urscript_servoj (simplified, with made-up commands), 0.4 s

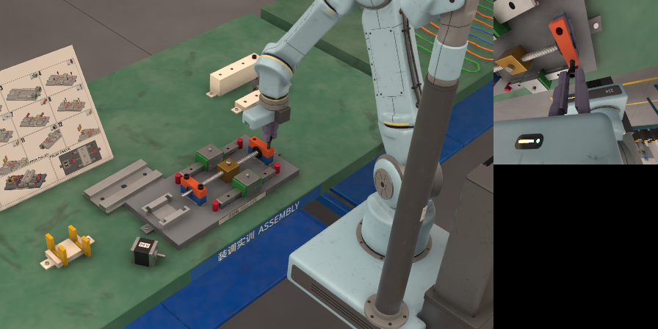R joints 19 21 27 131 -28 37 -160, 425 22 103, 0 0 -100, -11 -99 0, 10. Torso joints 526. Base. Camera -554 1141 1217, 53 -56 -63, -70 -71 4
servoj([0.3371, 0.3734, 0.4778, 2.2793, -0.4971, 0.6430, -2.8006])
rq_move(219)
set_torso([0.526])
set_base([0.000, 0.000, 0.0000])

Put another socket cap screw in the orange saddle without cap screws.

servoj([0.3225, 0.3930, 0.4626, 2.2866, -0.5105, 0.6124, -2.7715])
rq_move(255)
